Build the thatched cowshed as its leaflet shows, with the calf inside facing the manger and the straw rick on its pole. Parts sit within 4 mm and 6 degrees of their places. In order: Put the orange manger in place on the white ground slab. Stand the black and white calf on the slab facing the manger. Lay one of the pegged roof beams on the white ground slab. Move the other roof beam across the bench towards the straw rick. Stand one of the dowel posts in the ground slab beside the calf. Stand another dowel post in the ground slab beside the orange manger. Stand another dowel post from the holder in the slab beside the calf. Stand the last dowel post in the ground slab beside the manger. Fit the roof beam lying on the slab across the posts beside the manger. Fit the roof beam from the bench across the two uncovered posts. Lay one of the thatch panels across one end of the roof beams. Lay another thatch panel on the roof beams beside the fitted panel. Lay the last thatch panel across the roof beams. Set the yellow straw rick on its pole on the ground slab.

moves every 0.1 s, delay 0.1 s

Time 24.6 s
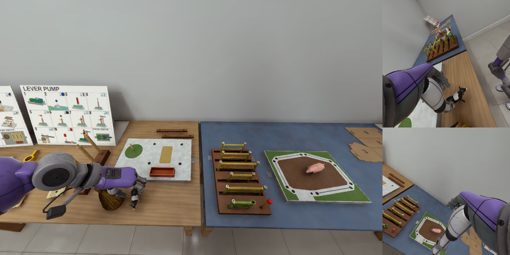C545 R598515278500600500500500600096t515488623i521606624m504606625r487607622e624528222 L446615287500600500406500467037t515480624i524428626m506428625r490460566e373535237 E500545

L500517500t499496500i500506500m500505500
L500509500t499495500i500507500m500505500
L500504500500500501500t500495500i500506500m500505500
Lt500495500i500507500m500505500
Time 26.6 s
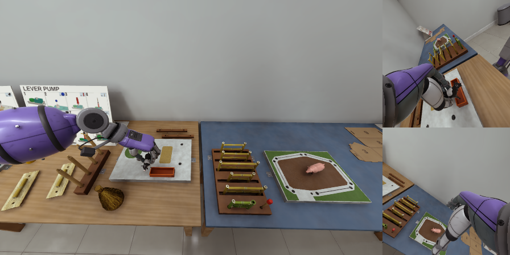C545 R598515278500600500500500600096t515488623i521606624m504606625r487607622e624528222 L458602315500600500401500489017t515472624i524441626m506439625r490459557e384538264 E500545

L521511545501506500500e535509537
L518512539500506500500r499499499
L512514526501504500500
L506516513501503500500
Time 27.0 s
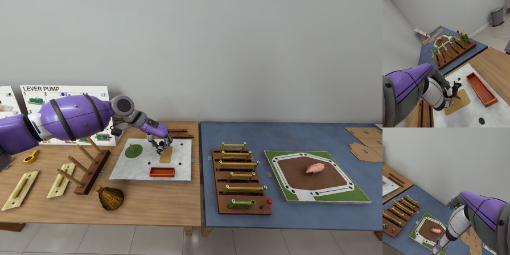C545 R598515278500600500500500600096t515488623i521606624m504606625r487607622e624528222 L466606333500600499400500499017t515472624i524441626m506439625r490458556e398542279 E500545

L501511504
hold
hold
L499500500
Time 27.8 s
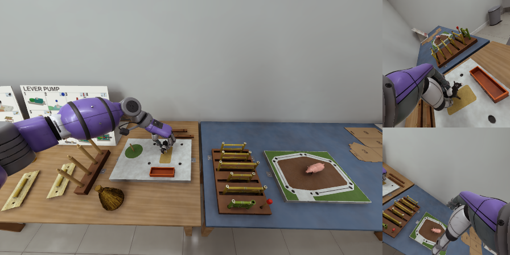C545 R598515278500600500500500600096t515488623i521606624m504606625r487607622e624528222 L468612336500600500400500500017t515472624i524441626m506439625r489457556e402546282 E500545

L500510500500497500500
L500509500
L500507500
L500504500
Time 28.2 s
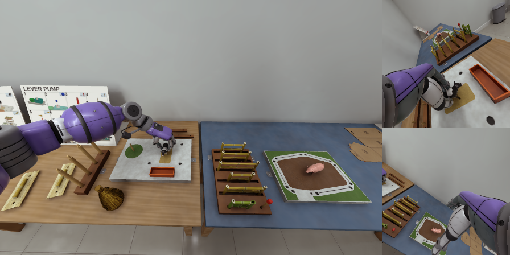C545 R598515278500600500500500600096t515488623i521606624m504606625r487607622e624528222 L468616336500600500400500497017t515472624i524441626m506439625r489457556e402547281 E500545

hold
L500501500
hold
Lt502491498i499505498m500503499
Lt501497500i500502500m500501500
Lt500501500i500499500m500499500
Lt500501500i500499500m500499500
Lt500502500i500498500m500498500
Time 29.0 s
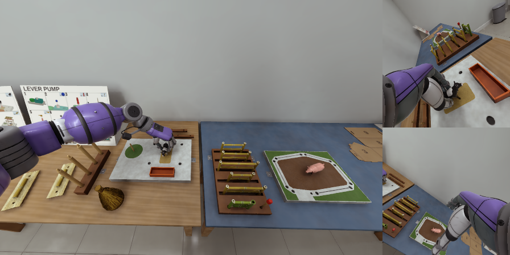C545 R598515278500600500500500600096t515488623i521606624m504606625r487607622e624528222 L468616336500600500400500497020t515474625i524440626m507438625r489457556e403548281 E500545

Lt500502500i500497500m500497500
Lt500505500i500493500m500494500r500501502
Lt500506500i500488499m500492500r500501505
Lt500503500i500491499m500493500r501503506
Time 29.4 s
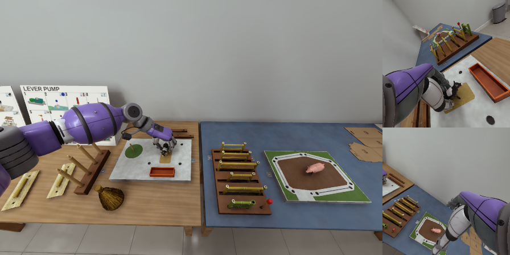C545 R598515278500600500500500600096t515488623i521606624m504606625r487607622e624528222 L468617336500600500400500497028t515477625i524435626m507433625r489458557e403548281 E500545

Lr501502506
Lr500501505
hold
L500498500r500500502
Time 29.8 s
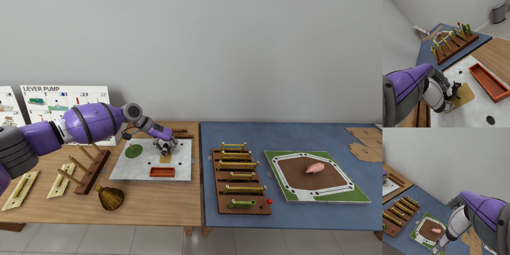C545 R598515278500600500500500600096t515488623i521606624m504606625r487607622e624528222 L468616336500600500400500497036t515479625i524428625m507428625r490460564e403548281 E500545

L500490500
L500481501500499500500
L500476501500495499500e492485498
L500478502500490500500
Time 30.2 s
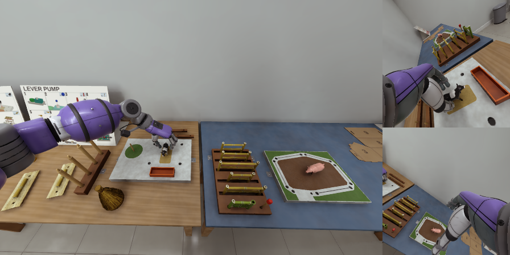C545 R598515278500600500500500600096t515488623i521606624m504606625r487607622e624528222 L468613336500600500400500496036t515479625i524428625m507428625r490460566e402546281 E500545

L500484505500485500500
L500489510500481500500
L501495515500480500500
L501500519500480500500
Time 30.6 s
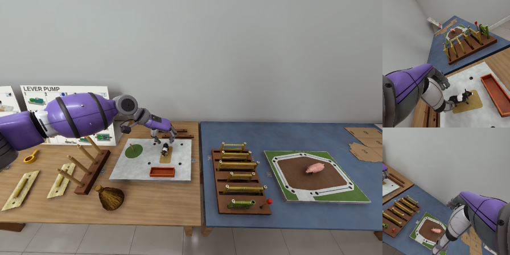C545 R598515278500600500500500600096t515488623i521606624m504606625r487607622e624529222 L468606339501600500403501477036t515479625i524428625m507428625r490460566e399541280 E500545

L501504521500480500500
L501505522500481500500
L501505523500481500500e508496508
L500505523500480500500e509495509
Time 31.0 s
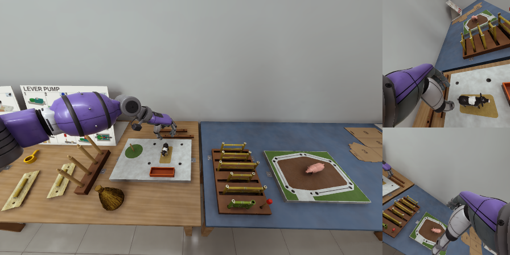C545 R598515278500600500500500600096t515488623i521606624m504606625r487607622e624529222 L468607348501600500415500448036t515479625i524428625m507428625r490460566e400540282 E500545

L500505523501480500500e510496509
L501505523501480500500
L501505523500480500500
L501505523500479500500
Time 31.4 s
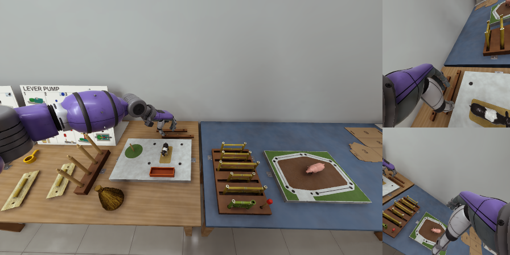C545 R598515278500600500500500600096t515488623i521606624m504606625r487607622e624528222 L468608356501600500430501429036t515479625i524428625m507428625r490460566e405539286 E500545

L501505523501480500500
L501505523501480500500
L500506523500480501500
L500505523500480501500
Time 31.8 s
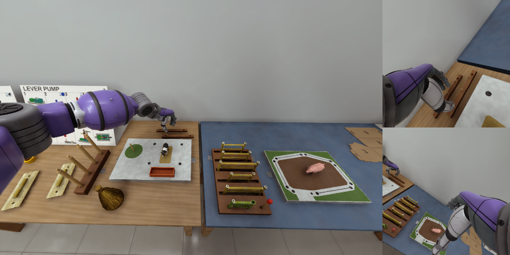C545 R598515278500600500500500600096t515488623i521606624m504606625r487607622e624528222 L469611367501600500456501410036t515479625i524428625m507428625r490460566e411540289 E500545

L501505523500480500500
L501505522501480500500e525503510
L501507518501481501500
L501508515501483501500
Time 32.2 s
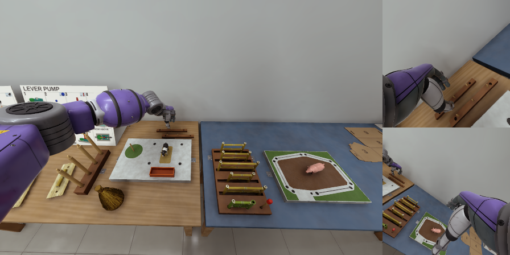C545 R598515278500600500500500600096t515488623i521606624m504606625r487607622e624529222 L469613376501600500483500401036t515479625i524428625m507428625r490460566e420542294 E500545

L500510508500486500500
L500508504500490500500
hold
hold
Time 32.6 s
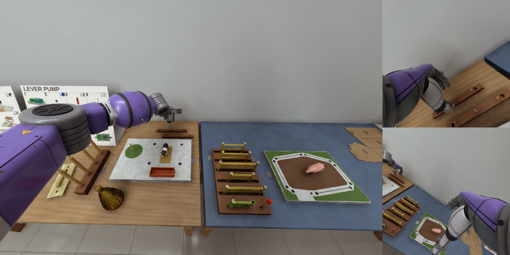C545 R598515278500600500500500600096t515488623i521606624m504606625r487607622e624529222 L469616379500600500501500400036t515479625i524428625m507428625r490460566e428544296 E500545

hold
L499509500
L499516501
L500519500
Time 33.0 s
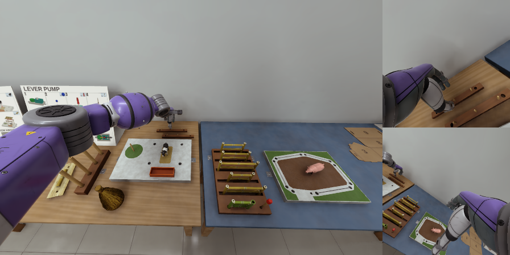C545 R598515278500600500500500600096t515488623i521606624m504606625r487607622e624529222 L469619379500600500501500400036t515479625i524428625m507428625r490460566e428545296 E500545

L500516501
L500515500
L500513500
L500513499
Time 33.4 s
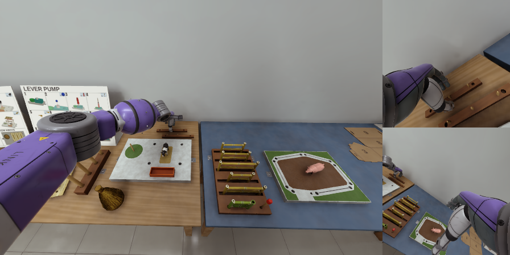C545 R598515278500600500500500600096t515488623i521606624m504606625r487607622e624529222 L469625380500600500501500400036t515479625i524428625m507428625r490460566e431550295 E500545

L500511500
L500506501
L500503500
hold
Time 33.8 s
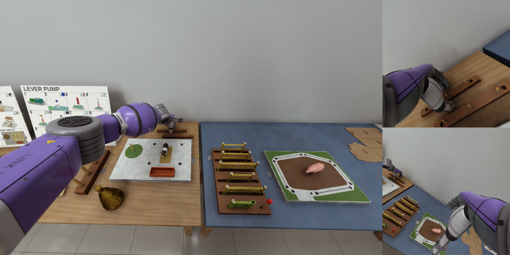C545 R598515278500600500500500600096t515488623i521606624m504606625r487607622e624529222 L469629380500600500501500400037t514479625i524428625m507428625r490460566e433552295 E500545

Lt501500500
Lt501497500i500502500m500503500
Lt501495500i500504500m500505500
hold
Lt500494500i500504500m500505500
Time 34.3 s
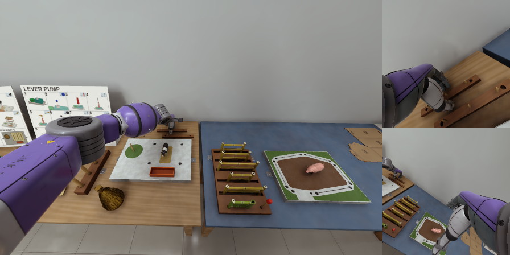C545 R598515278500600500500500600096t515488623i521606624m504606625r487607622e624529222 L469629380500600500501500400031t515477625i524430625m507431625r490460566e433552295 E500545

Lt500494500i500504500m500505500
Li500504500m500505500
Lt500493499i500504500m500505500
Lt500493499i500504500m500505500
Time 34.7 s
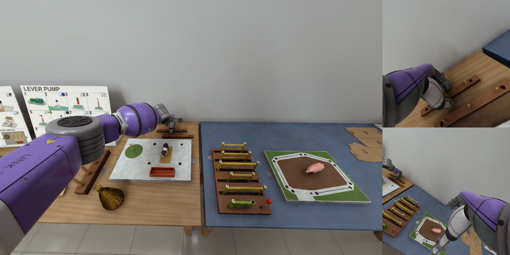C545 R598515278500600500500500600096t515488623i521606624m504606625r487607622e624529222 L469629380500600500501500400022t515473625i524435625m507437625r490460566e433552295 E500545

Li499504500m500505500
Lt500495500i499504500m500505500
Lt500501500i500504500m499500500
Li500504500m500499499
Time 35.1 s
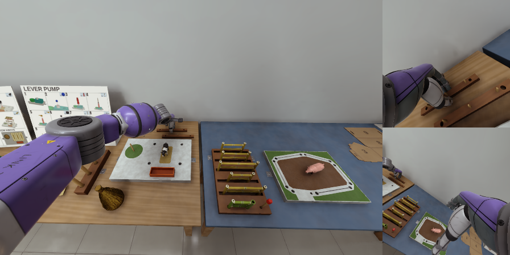C545 R598515278500600500500500600096t515488623i521606624m504606625r487607622e624529222 L469629380500600500501500400014t515469625i523440625m507441626r490460566e433552295 E500545

hold
Lt501491498i499502499m500505498
Lt501484496i499504498m499508498r500500497
Lt502479494i499506497m499509497
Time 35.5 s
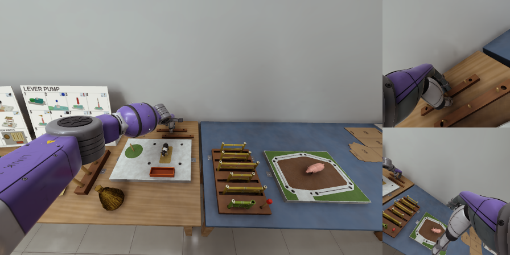C545 R598515278500600500500500600096t515488623i521606624m504606625r487607622e624529222 L469629380500600500501500400013t515469624i523441625m506442625r490460566e433552295 E500545

Lt502481494i499507497r500500497
Lm500509496r500500497
hold
Lr500500497
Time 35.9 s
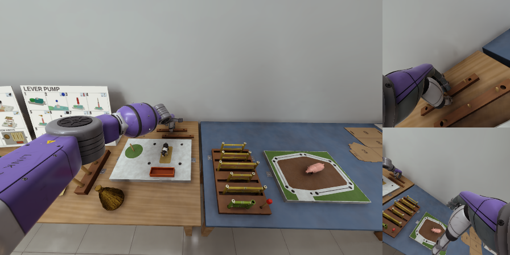C545 R598515278500600500500500600096t515488623i521606624m504606625r487607622e624529222 L469629380500600500501500400011t515468624i524441625m506442625r490460561e433552295 E500545

hold
L500499500r500499497
L500492500
L499482500e490486502
L496472494r500499499
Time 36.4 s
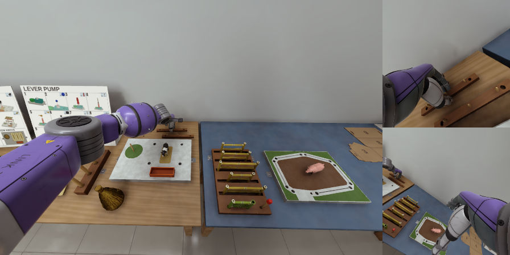C545 R598515278500600500500500600096t515488623i521606624m504606625r487607622e624529222 L469628379500600500501500400011t515467624i524441625m507442625r490459558e432552295 E500545

L492467486
L483471473
L477478463m499510496r500499499
L474484457499501500500
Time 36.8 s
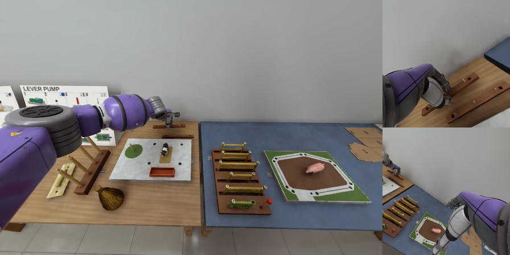C545 R598515278500600500500500600096t515488623i521606624m504606625r487607622e624529222 L465616374500600501501501400011t515467624i524441625m507442625r490458557e420544293 E500545

L474484456e454485475
L474484456e458485473
L474484456e460487470
L473485456e463489467
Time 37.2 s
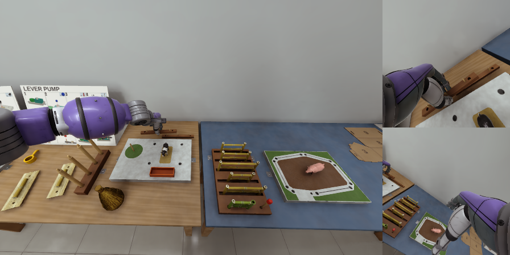C545 R598515278500600500500500600096t515488623i521606624m504606625r487607622e624529222 L455610356500600501500501400011t515467624i524441625m506442625r490457556e401538283 E500545

L474485457
L474484457
L474486457499501500500t501483494m499510495
L473489456
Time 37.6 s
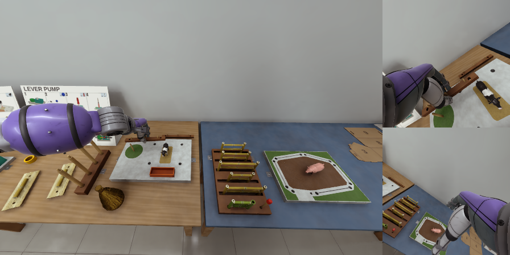C545 R598515278500600500500500600096t515488623i521606624m504606625r487607622e624529222 L446604341500600501500501400011t515467624i524441625m506442625r490457556e387534269 E500545

L473495455
L475509458
L479523464
L486535476499501500500
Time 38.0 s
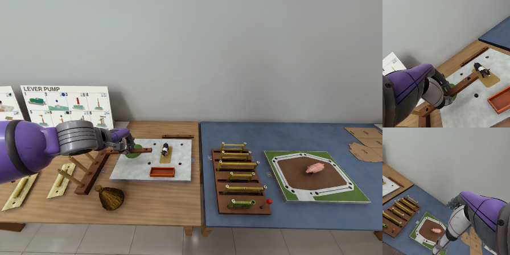C545 R598515278500600500500500600096t515488623i521606624m504606625r487607622e624529222 L434602321500600501499501400011t515468624i524441625m506442625r490457556e377533250 E500545

L491539486
L496532495e502506505
L499523498
L500512500
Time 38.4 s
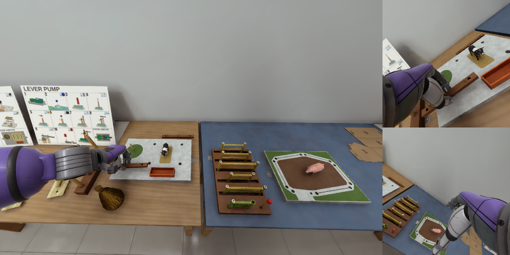C545 R598515278500600500500500600096t515488623i521606624m504606625r487607622e624529222 L430616314500600500499500400011t515468624i524441625m506442625r490457556e376536246 E500545

hold
Lt500483495i499507498
hold
L500501500
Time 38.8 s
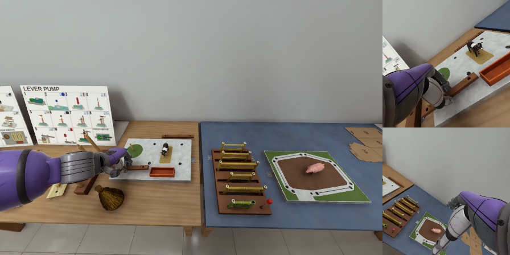C545 R598515278500600500500500600096t515488623i521606624m504606625r487607622e624528222 L430619314500600500498500400011t515468624i524441625m506442625r490457556e376536247 E500545

L500504500500500501500
L500507500500500502500
L500509500
L501508500499500502500
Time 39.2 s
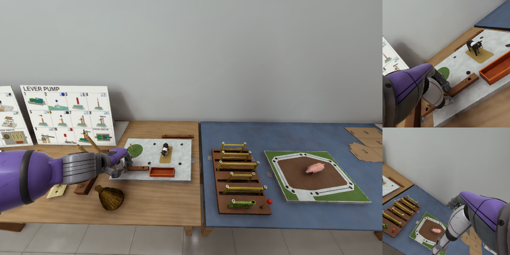C545 R598515278500600500500500600096t515488623i521606624m504606625r487607622e624528222 L430620314499600500499500400011t515468625i524441625m506442625r490457556e376537248 E500545

L501505500
hold
hold
Lt500487496i499505498m500508496
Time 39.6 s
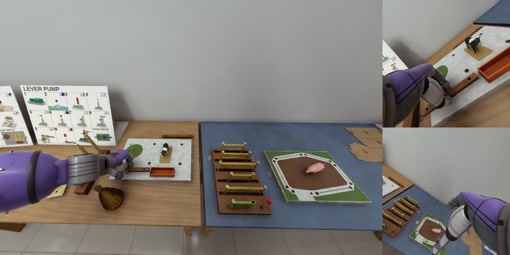C545 R598515278500600500500500600096t515488623i521606624m504606625r487607622e624528222 L430622314497600499498499400011t515468625i524442625m506442625r490457556e377538250 E500545

Lt500496499i500502500m500503499
Lt500501500i500499500m500499500
Lt500501500i500499500
Lt500501500i500498500m500498500
Lt500502500i500497500m500498500
Lt500506500i500494500m500493500r500501502
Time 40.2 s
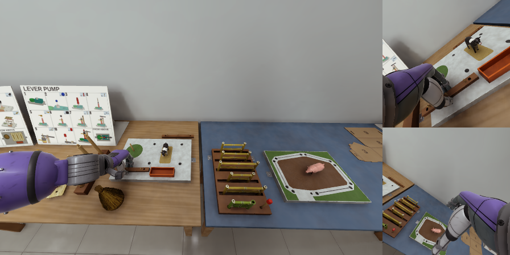C545 R598515278500600500500500600096t515488623i521606624m504606625r487607622e624528222 L430622314497600499499499400015t515470625i524440625m506440625r490457556e377538249 E500545

Lt500512500i500487500m500488500r500501505
Lt500519499i500480499m500484500r500502506
Lt500521498i500477499m500485500r500502506
Lt500509500i499481499r500501505
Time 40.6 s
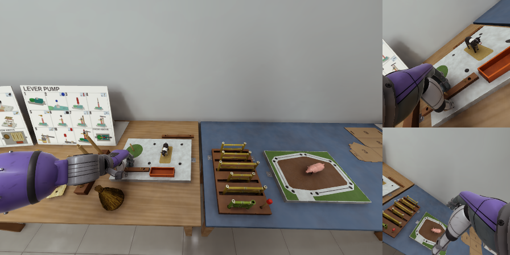C545 R598515278500600500500500600096t515488623i521606624m504606625r487607622e624528222 L430622314497600499499499400038t515481625i524428625m506428625r490459560e377538249 E500545

Lt500501500i500495500
L500499500t500496501i500505501r500500502
L500491500i500507501r500500501
L501480501t500498500i500505501
